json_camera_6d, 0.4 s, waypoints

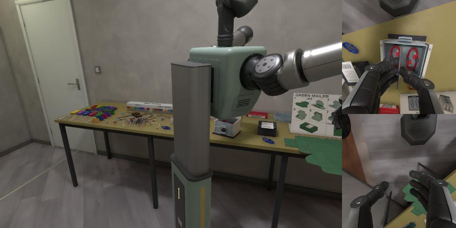R 682 50 782, 4 95 32, -39 -28 88, 48, tips 0 -34 145, 23 31 147, 0 32 147, -23 32 147. L 417 -18 1513, 17 96 24, -77 -3 64, 0, tips 0 8 144, 23 -6 146, 0 -6 146, -23 -7 146. Base. Camera 659, -4 -95 -32
{"right": {"position": [0.682, 0.050, 0.782], "rotation": [-0.920, 0.157, -0.359, -0.390, -0.284, 0.876], "gripper": 0.048, "thumb": [0.000, -0.034, 0.145], "index": [0.023, 0.031, 0.147], "middle": [0.000, 0.032, 0.147], "ring": [-0.023, 0.032, 0.147]}, "left": {"position": [0.417, -0.018, 1.513], "rotation": [-0.621, 0.293, -0.727, -0.766, -0.030, 0.642], "gripper": 0.000, "thumb": [0.000, 0.008, 0.144], "index": [0.023, -0.006, 0.146], "middle": [0.000, -0.006, 0.146], "ring": [-0.023, -0.007, 0.146]}, "base": [0.000, 0.000, 0.000]}

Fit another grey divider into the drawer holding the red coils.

{"right": {"position": [0.682, 0.050, 0.782], "rotation": [-0.920, 0.157, -0.359, -0.390, -0.283, 0.876], "gripper": 0.048, "thumb": [0.000, -0.034, 0.145], "index": [0.023, 0.032, 0.146], "middle": [0.000, 0.032, 0.147], "ring": [-0.023, 0.031, 0.147]}, "left": {"position": [0.418, 0.000, 1.521], "rotation": [-0.614, 0.286, -0.736, -0.773, -0.032, 0.633], "gripper": 0.000, "thumb": [0.000, -0.016, 0.130], "index": [0.023, 0.007, 0.140], "middle": [0.000, 0.007, 0.140], "ring": [-0.023, 0.006, 0.140]}, "base": [0.000, 0.000, 0.000]}
